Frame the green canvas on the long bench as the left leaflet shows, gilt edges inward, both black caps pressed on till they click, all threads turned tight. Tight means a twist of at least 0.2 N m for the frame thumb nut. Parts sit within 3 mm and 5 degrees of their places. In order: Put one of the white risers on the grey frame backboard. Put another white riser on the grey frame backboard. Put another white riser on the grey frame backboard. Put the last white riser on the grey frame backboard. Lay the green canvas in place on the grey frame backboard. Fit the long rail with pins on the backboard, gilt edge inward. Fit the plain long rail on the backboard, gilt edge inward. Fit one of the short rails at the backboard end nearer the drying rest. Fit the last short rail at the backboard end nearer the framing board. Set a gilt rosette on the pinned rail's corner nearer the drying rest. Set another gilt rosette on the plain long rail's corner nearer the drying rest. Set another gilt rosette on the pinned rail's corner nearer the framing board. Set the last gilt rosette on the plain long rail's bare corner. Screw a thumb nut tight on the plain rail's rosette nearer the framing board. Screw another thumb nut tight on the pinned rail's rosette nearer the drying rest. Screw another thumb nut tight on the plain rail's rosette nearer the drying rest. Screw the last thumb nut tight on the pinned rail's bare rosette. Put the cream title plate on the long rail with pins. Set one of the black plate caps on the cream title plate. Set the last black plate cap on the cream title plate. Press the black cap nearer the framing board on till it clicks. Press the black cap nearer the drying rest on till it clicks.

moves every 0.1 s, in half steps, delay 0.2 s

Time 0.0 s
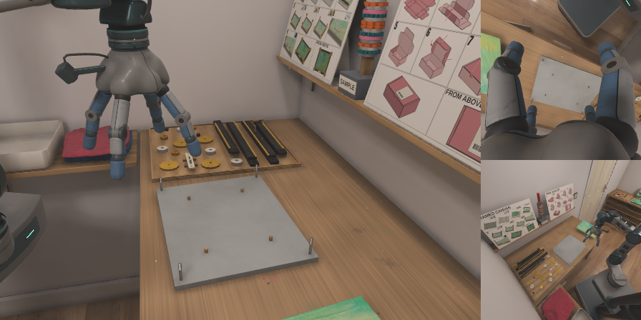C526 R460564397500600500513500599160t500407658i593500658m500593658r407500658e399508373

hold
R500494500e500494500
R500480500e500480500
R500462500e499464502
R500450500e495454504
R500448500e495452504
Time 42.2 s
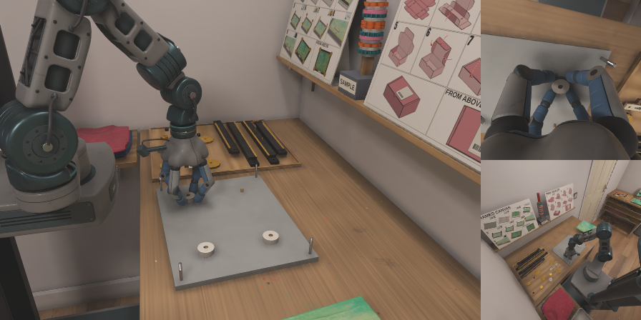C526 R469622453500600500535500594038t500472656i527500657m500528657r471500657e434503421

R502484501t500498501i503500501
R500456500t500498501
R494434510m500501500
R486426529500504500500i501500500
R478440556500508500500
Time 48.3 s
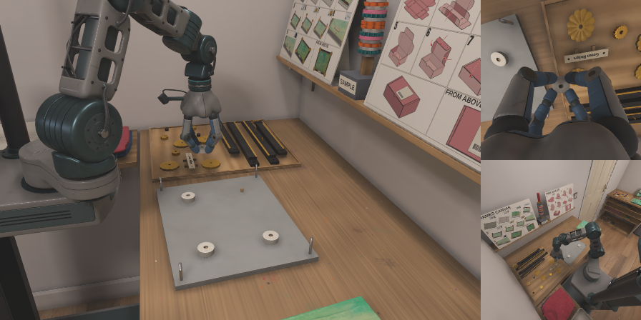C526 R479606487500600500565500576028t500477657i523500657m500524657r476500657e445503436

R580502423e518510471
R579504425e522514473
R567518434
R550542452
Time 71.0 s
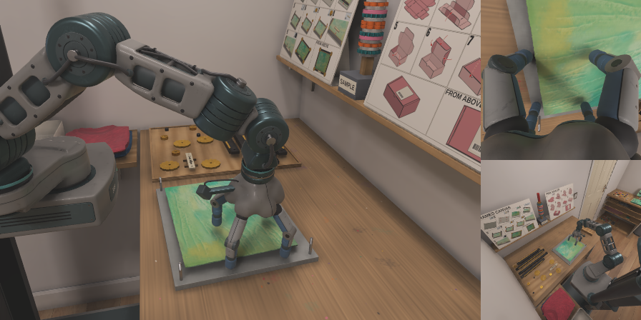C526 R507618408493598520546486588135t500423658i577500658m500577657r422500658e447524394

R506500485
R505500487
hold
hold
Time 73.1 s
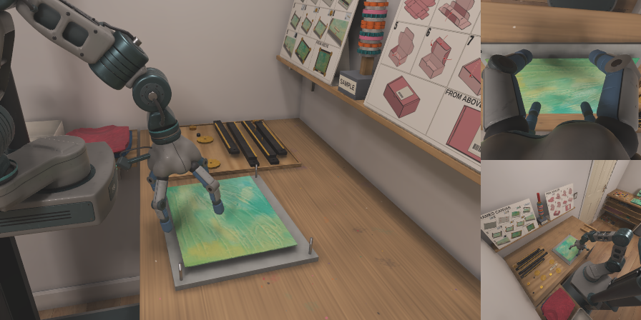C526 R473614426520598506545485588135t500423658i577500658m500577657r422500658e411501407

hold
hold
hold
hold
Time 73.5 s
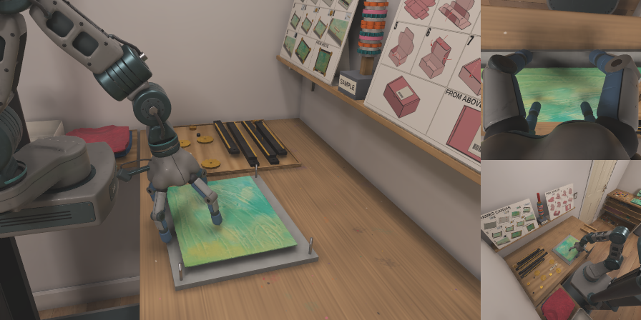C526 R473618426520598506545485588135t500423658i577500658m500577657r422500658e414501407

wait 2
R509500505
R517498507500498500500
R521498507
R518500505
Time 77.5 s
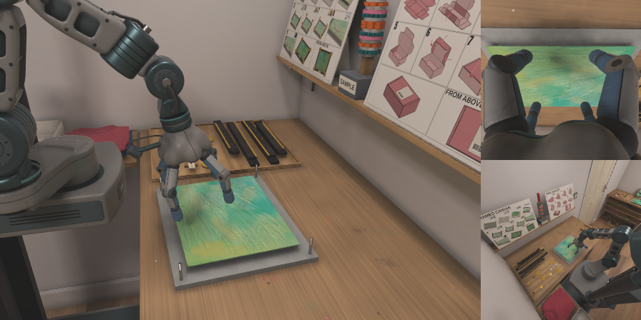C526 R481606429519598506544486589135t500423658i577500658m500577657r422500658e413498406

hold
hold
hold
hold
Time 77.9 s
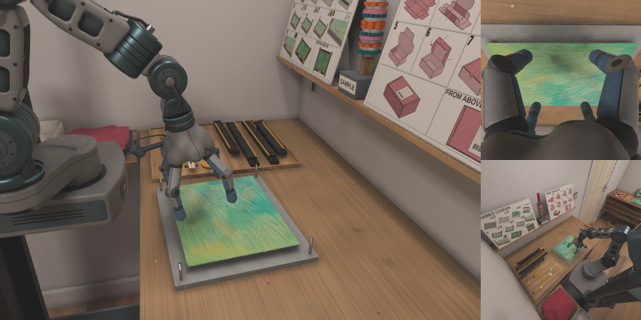C526 R481606429520598506544485589135t500423658i577500658m500577657r422500658e413498406

R514500528500500504500t500510500i489500500m500489500r510500500
R529500558501500510500t500511500i488500500m500487500r511500500
R544500582504500514500t500511500i488500500m500488500r511500500
R549500589504502514500t500511500i488500500m500488500r511500500
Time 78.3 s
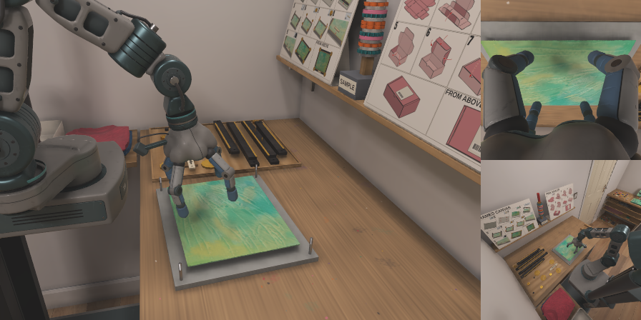C526 R483606434516598507545487588119t500431658i569500658m500569657r429500658e419499408

R550500595503502515500t500511500i488500500m500488500r511500500
R551500597503500515500t500511500i488500500m500488500r511500500
R552500600505500516500t500512500i488500500m500488500r511500500
R551500597505500516500t500512500i488500500m500488500r512500500
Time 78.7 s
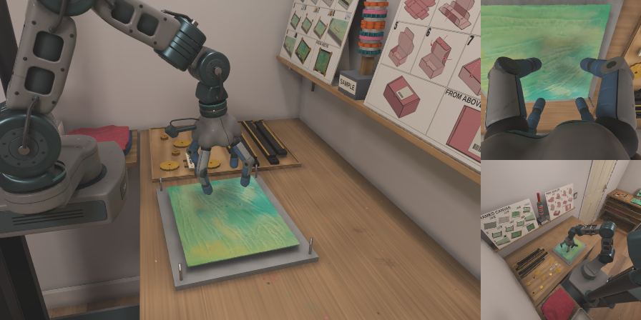C526 R494606454505599509547490588091t500444658i555500658m500555657r442500658e437504416

R551500597505500516500t500513500i488500500m500488500r512500500e585544552
R551502597506500515500t500513500i488500500m500488500r513500500e585542552
R549502596504502514500t500506500i488500500m500489500r513500500e589542559
R551502597504502514500t500506500i494500500m500495500r506500500
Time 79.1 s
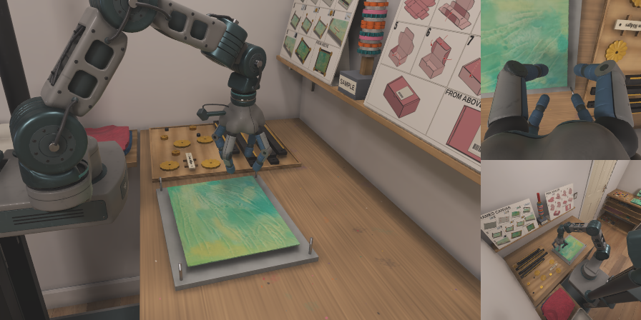C526 R503606471494599511548493587065t500458658i543500658m500542658r454500658e452509424

R551500597506502515500i496500500m500496500r506500500
R551500597505500516500t500505499i495500499m500496499r505500499
R553502598505500516500t500508497i488500496m500488496r513500496
R549502596506500515500t500500499i499500500m500499500r502500500
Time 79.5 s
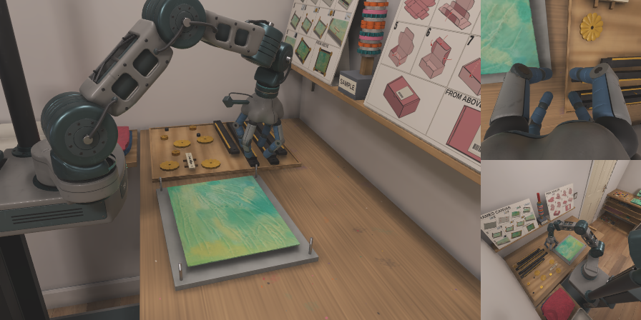C526 R513606492484598514550496587049t500466658i534500658m500534657r464500658e471518437

R544504589506502515500t500498501i503500501
R542508581504502514500m500505502e573544587
R529520555e549540564
R513532526501500503500e522528531
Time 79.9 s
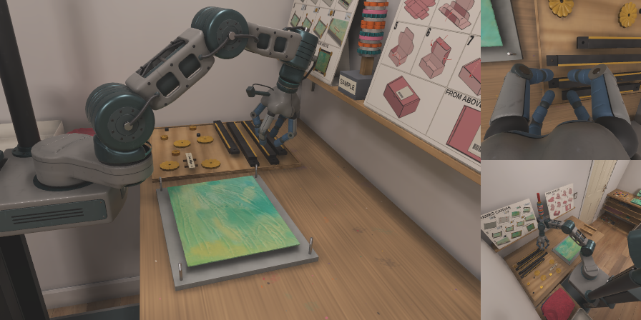C526 R523606511473595516550499586044t500468657i531500657m500531657r469500657e491526454

R504524505r499500500
hold
hold
hold
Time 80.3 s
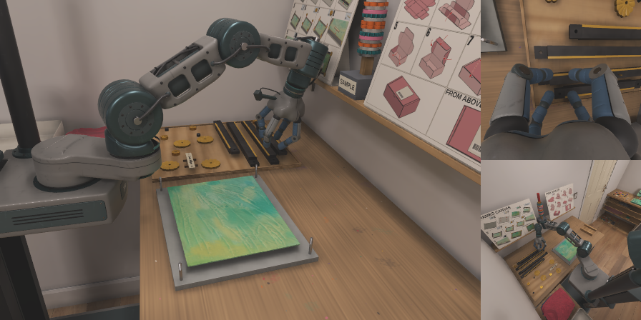C526 R526611516471594517550500586046t500467658i533500657m500533657r467500658e497533463

hold
hold
R493502521498500495500
R485502542494500490500
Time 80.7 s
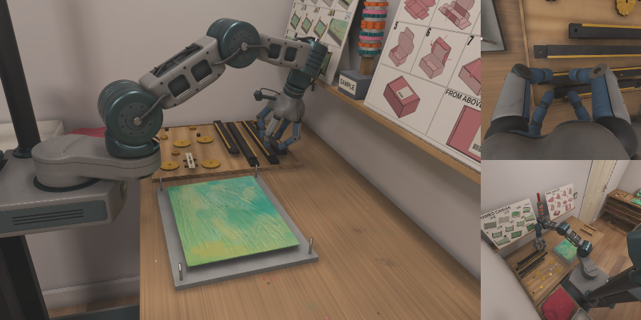C526 R526611516471594517550500586046t500467658i533500657m500533657r467500658e497532463

R479502557492500486500
R478502559493500484500
R479502557493500484500
R479502557491500483500
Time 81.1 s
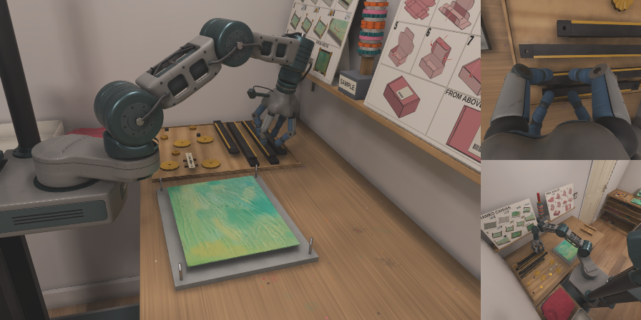C526 R523612527479597512550500586046t500467658i533500657m500533657r467500658e492533469

R480504560491500483500
R480504560493500484500e468524544
R482502556493500484500e468530544
R482504556493500484500e466534545
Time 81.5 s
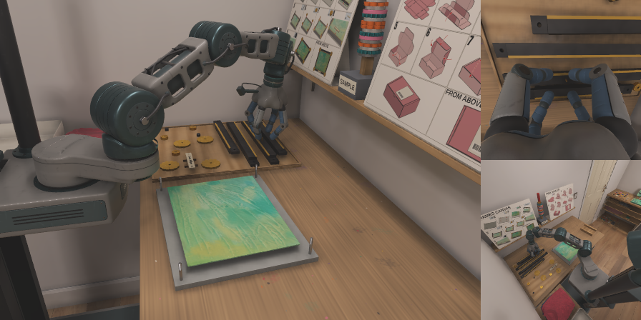C526 R519613539489599506550500586046t500467658i533500657m500533657r467500658e485536478

R482502552492500486500
R484502541492500489500
R492502523497500494500
hold
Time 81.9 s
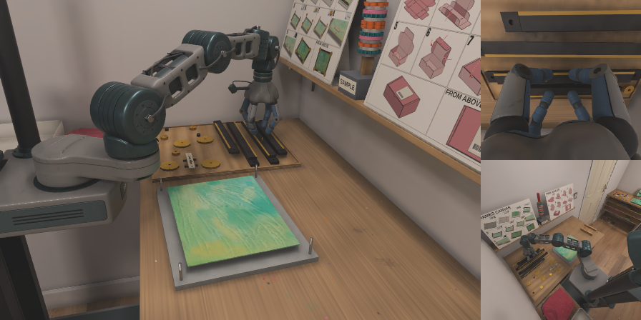C526 R516613549498600501550500586046t500467658i533500657m500533657r467500658e479542487

R501498498
hold
hold
hold
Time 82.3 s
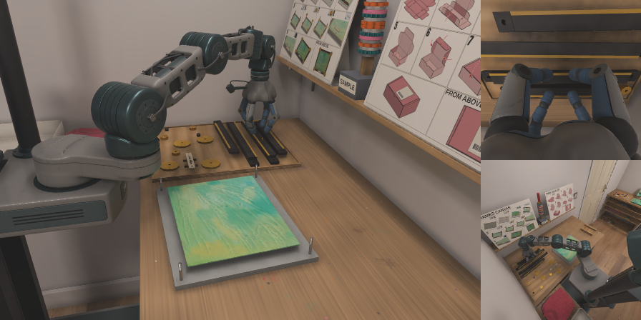C526 R515613550499600500550500586046t500467658i533500657m500533657r467500658e478542488

R498516499
R495532497499500497500
R495532497
R495522497
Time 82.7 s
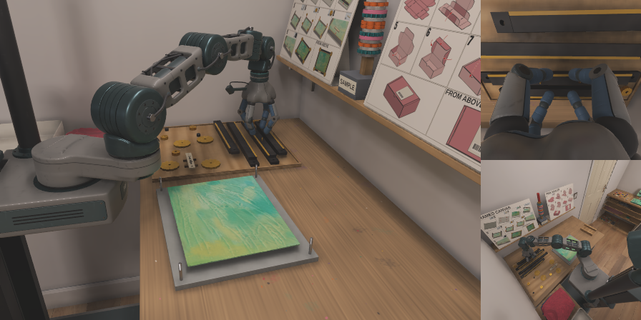C526 R515616550500600500550500586046t500467658i533500657m500533657r467500658e478543488

R494512499
R490506497
R486504497
R486506497
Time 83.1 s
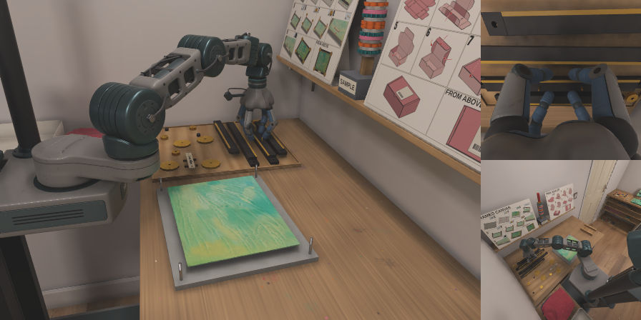C526 R514619549501600500551499586047t500467658i533500657m500533657r467500658e477544488

R494508499
R503508499
R504508500
hold
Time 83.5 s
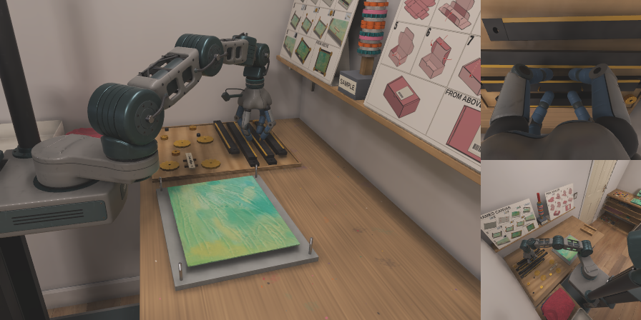C526 R513620549501600500550499586046t500467658i533500657m500533657r467500657e476544487

hold
hold
Rr501500500
hold
hold
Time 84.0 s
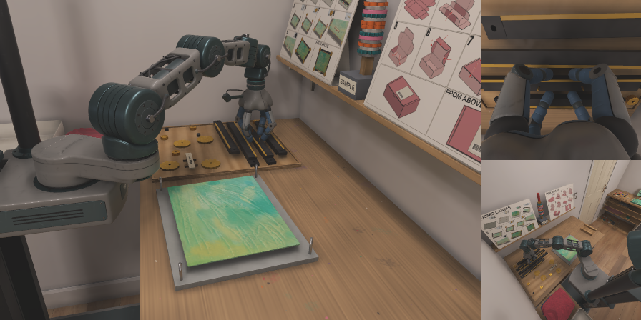C526 R513620549501600500550500586047t500467658i533500657m500533658r467500658e477544487

Rt500506500i495500500
hold
Rt500506500i495500500
Rt500501500i495500500
Rt500506497i493500497m500492497r509500497
Rt500515493i480500490m500478491r523500490
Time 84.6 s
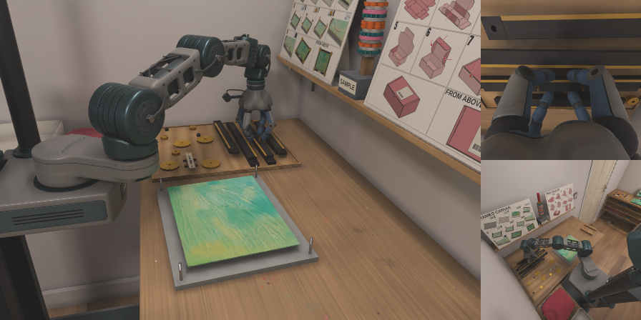C526 R513620549501600500550500586042t500472658i528500658m500533658r467500658e477544488

Rt500523488i468500481m500466482r535500482
Rt500523488i467500480m500465481r536500480
R500490500i471500482m500470483r530500483
R500460500i470500482r531500483e497488496
R498428492500504500500e496476491
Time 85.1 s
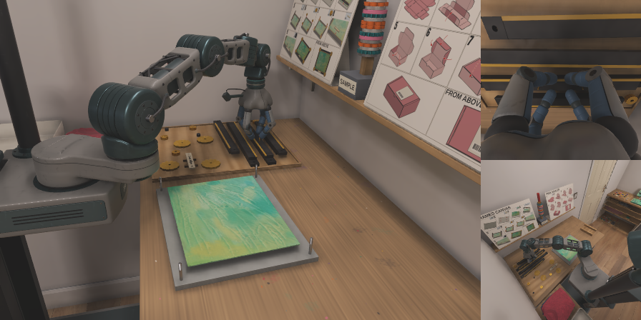C526 R513619549501600500550500586029t500478655i522500655m500526655r474500655e477544487

R491412479500514500500r531500482
R482426455500532500500
R471456424500552500500
R463480402499568502500
